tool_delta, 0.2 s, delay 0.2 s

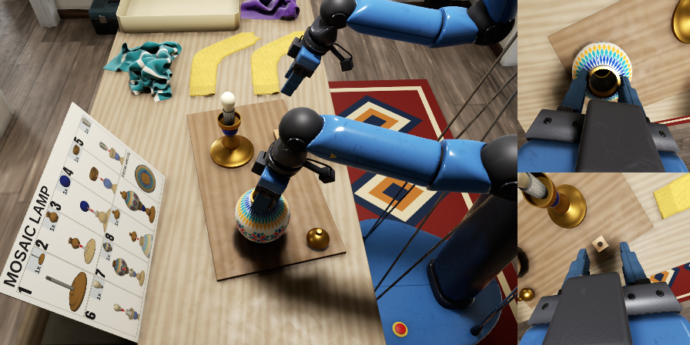R 75 659 826, -40 91 8, 21 1 98, 50. L 7 693 500, -28 96 10, 34 0 94, 50. Base. Camera 848, 0 78 63, 100 0 0

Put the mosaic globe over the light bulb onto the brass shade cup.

R491503511505503488500 L500500499500500500490 B500500500
